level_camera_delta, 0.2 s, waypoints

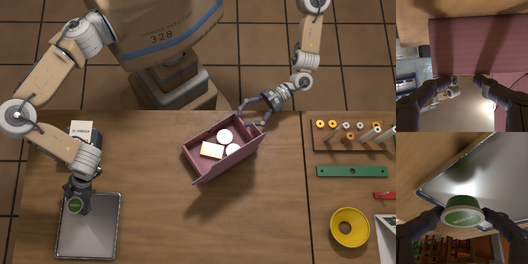R -405 1255 147, -36 85 -40, 74 0 -67, 45, tips 0 -30 146, 0 31 146. L 167 1220 442, -83 20 -51, 52 -1 -85, 27, tips 0 22 145, 0 -22 146. Base. Camera 2103, 0 95 31, 100 0 0

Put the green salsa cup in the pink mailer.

R507481503500500500485t500509498i500486497 L500505500501500499499t500500500i500500500 B500500500
